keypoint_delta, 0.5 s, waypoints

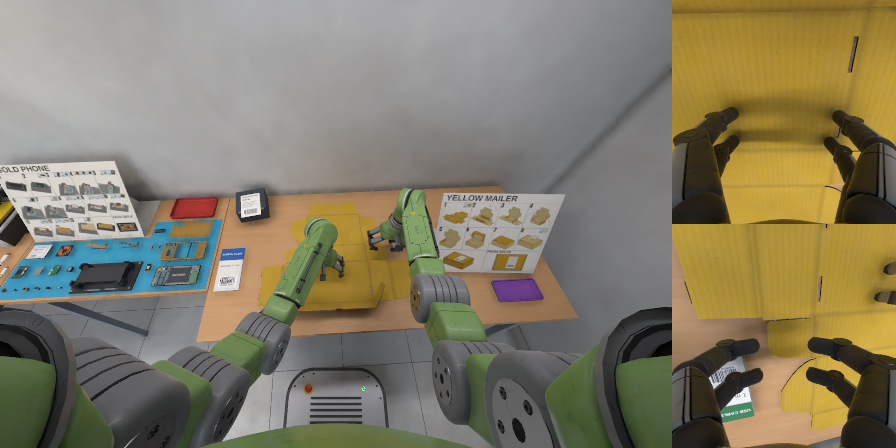R 172 809 466, -19 98 -1, -98 -19 -5, 47, tips 18 -31 131, 18 32 131, -18 32 131, -18 -31 131. L -43 840 383, 0 100 0, -100 0 -1, 105, tips 18 62 147, 18 -59 148, -18 -62 147, -18 58 148. Base. Head 0 55. Camera 858, 0 82 57, 100 0 0

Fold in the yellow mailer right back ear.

R495545492491502498484492498t500501500i500499500m500500500r500500500 L490488500496499495504499504t501500500i500497500m500499499r500503500 B500500500
